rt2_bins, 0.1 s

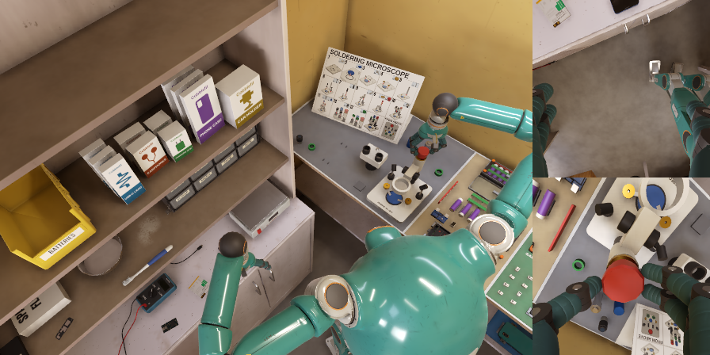R 419 -320 221, 1 1 -100, 45 89 1, 38, tips 0 -27 145, 12 28 146, -12 28 146. L 223 421 204, 0 0 -100, 0 -100 0, 126, tips 0 75 145, 12 -74 147, -12 -74 147. Base. Camera -198 390 1350, 54 -11 -84, -33 -94 -9

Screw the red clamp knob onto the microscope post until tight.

0 128 128 128 128 128 165 167 128 128 128 128 129 128 128 128 128 128 128 128 128 128 128 0 128 128 128 128 128 128 128 128 128 128 128 128
